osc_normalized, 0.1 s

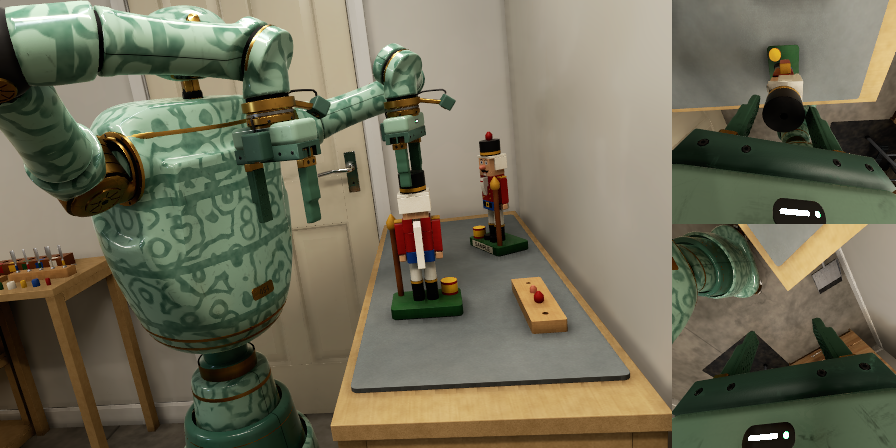R 392 -160 1122, 0 -1 -100, 100 -2 0, 76. L 389 227 1092, 1 0 -100, 14 -99 0, 65. Base. Camera 838 -671 1255, -57 79 -23, 82 55 -15

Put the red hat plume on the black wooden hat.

[0.000, 0.000, 0.000, 0.000, 0.000, 0.000, -0.38, 0.060, 0.008, 0.042, 0.000, 0.001, 0.021, -0.18, 0.000, 0.000, 0.000]
